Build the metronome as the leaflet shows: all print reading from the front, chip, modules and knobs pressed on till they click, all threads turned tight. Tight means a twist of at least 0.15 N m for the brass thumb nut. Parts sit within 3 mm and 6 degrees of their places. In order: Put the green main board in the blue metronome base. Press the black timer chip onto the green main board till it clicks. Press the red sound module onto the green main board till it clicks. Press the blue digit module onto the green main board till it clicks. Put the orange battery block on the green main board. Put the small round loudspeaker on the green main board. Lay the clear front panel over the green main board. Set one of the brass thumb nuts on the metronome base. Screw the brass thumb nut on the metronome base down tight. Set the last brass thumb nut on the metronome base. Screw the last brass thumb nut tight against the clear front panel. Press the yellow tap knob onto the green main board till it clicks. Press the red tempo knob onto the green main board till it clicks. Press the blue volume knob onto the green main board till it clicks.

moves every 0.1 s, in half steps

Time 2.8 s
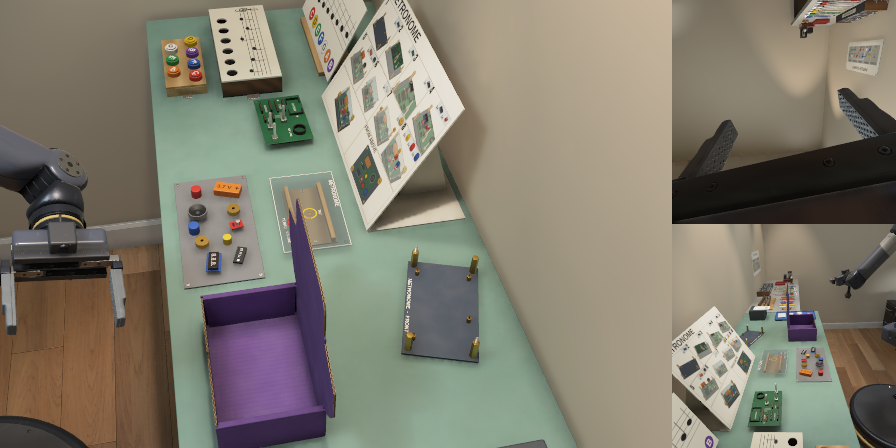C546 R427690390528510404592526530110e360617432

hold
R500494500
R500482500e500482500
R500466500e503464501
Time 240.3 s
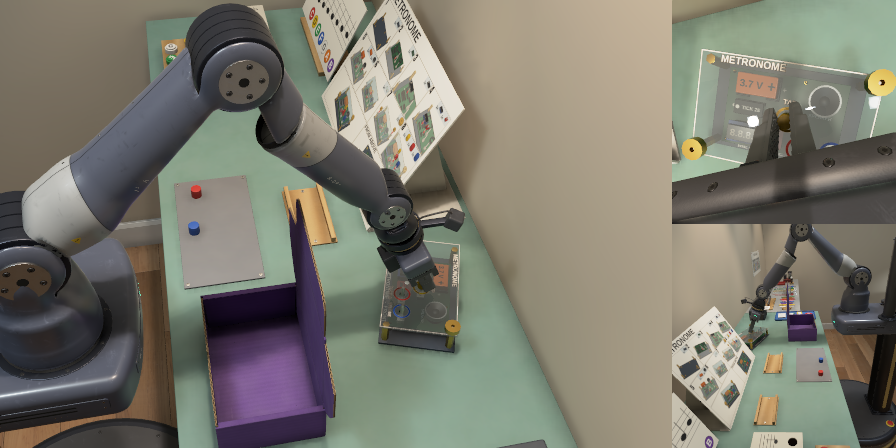C546 R544752460536593512529501404014e475628438

hold
R497500499501500502510
R497498499501500502509
R497498499
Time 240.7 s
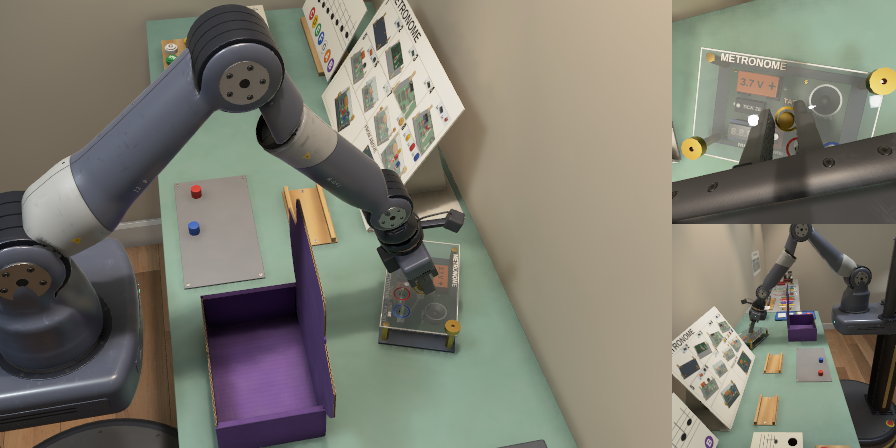C546 R543752460535593512529501404023e476628438

hold
hold
hold
R499480498
R494464502500498500500
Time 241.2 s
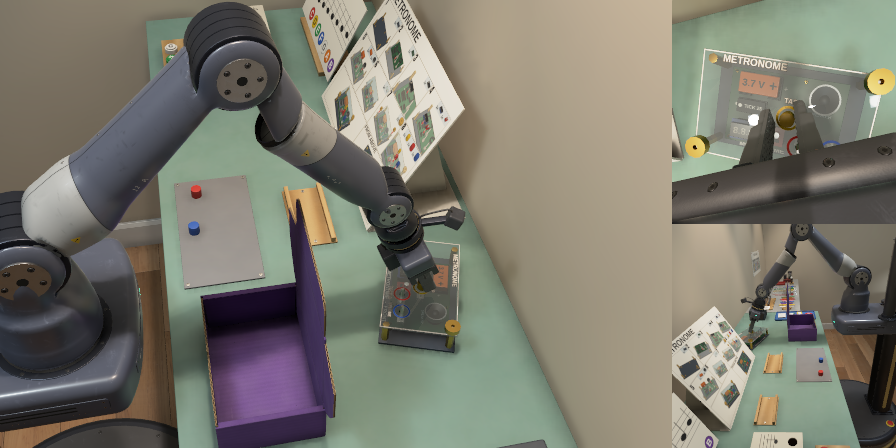C546 R543750460535593512529501404023e475627438

R481462522498486501500
R466472550497474502511
R457480576497470502500
R449486591497470502500
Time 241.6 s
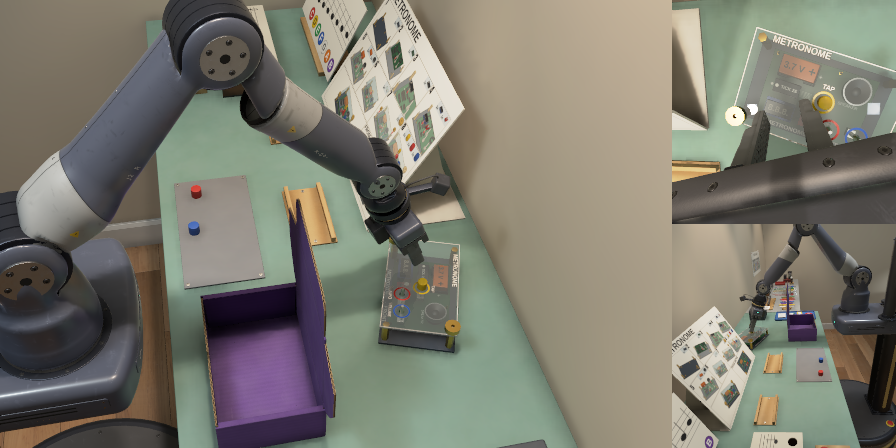C546 R536744473531594516546500411034e470623441

R448492594498474501500
R445498594499476503500
R439502591499478503500
R433502585498480501500
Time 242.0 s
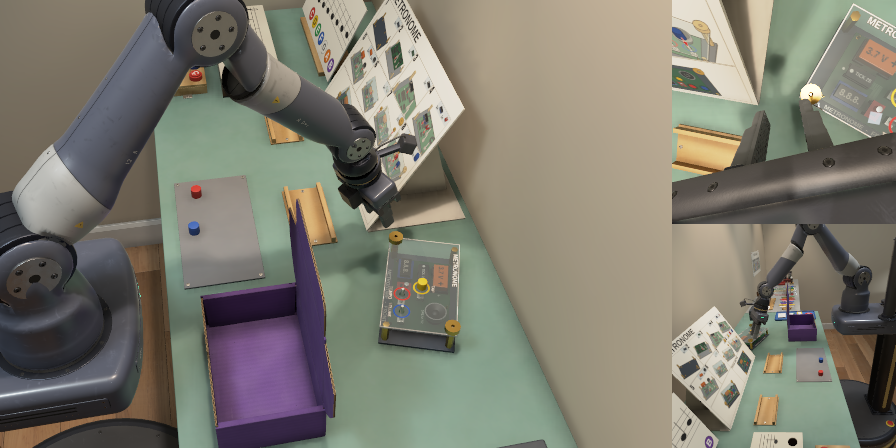C546 R524744493527594520561499421034e464622451

R427504577498480501500
R421506572499480503500
R412510563499480503500
R408510554498480501500
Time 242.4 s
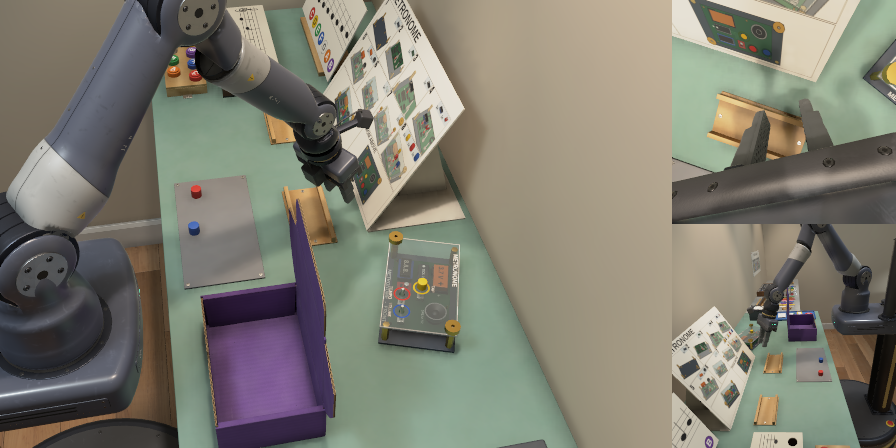C546 R506746508523595522572499431034e457621460

R403512545499480503500
R400512538499480503500
R395512531499480503500
R392514526498480501500
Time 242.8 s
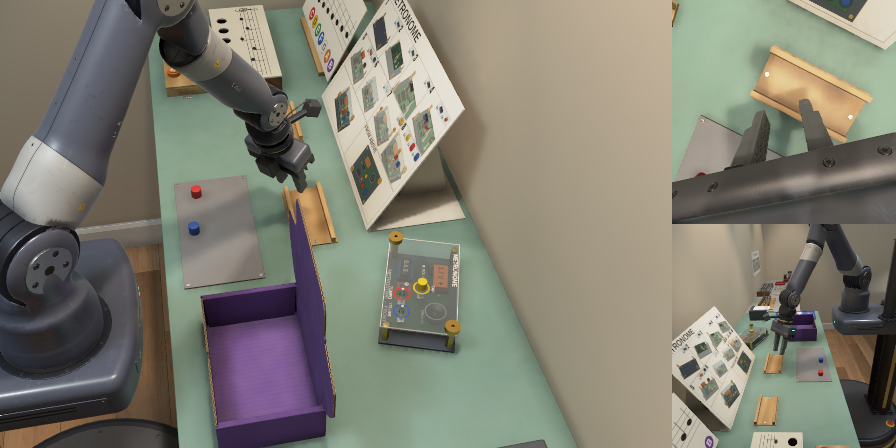C546 R484749516518595524582499442034e448620466

R393516521498480501500
R393516518499482503500
R395518517499482503500
R396520518498480504500
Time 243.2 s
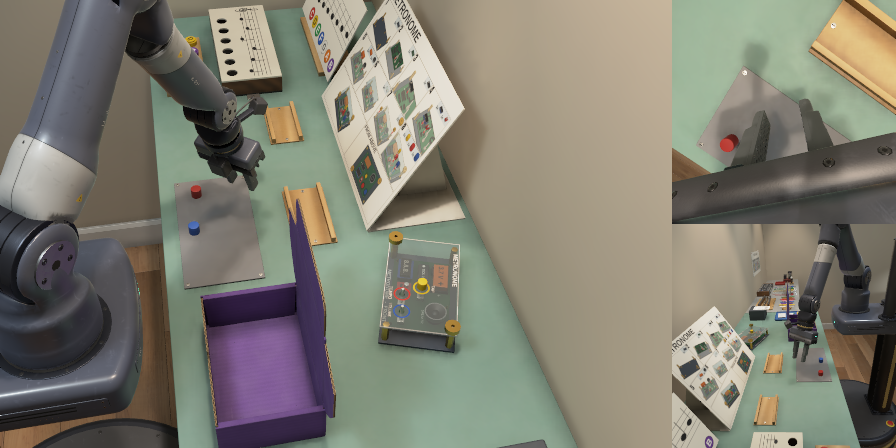C546 R461753519514596525589499454034e438619472

R397522523498478504500
R402522524499478503500
R425520522498480501500
R452514519498486501500
